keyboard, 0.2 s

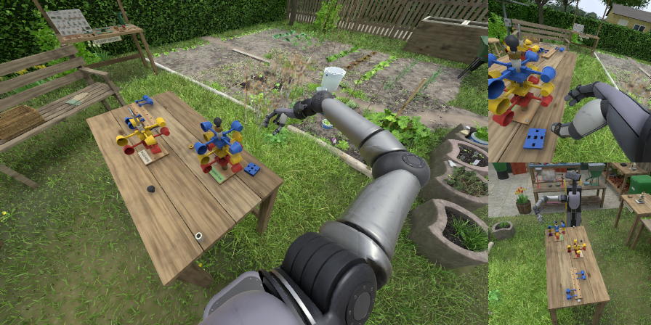R 105 412 523, -52 81 -28, -49 -2 87, 43, tips 12 11 104, 20 67 105, 5 68 105, -8 34 55. Base. Head -33 50. Camera 645, 0 77 64, 100 0 0

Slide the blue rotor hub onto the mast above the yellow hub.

> a12 f43 i1 q7 l2 z32 thumb 0 -9 1 index 0 8 0 middle 0 8 0
